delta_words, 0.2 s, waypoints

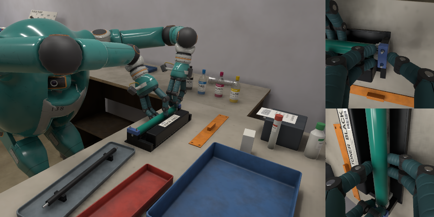R 14 342 755, 52 79 -32, -67 61 42, 17, tips 0 -17 145, 12 17 146, -12 17 146. L 65 323 830, -10 98 -17, 52 20 83, 15, tips 0 19 146, 12 -13 147, -12 -13 147. Camera 379, 2 39 92, 100 -5 0

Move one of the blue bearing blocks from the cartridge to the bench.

R right 0 close 15t500529484i500476489m500478491 L right 1 down 6 away 2 tipaway 1 close 15t500498499i500507499m500507499
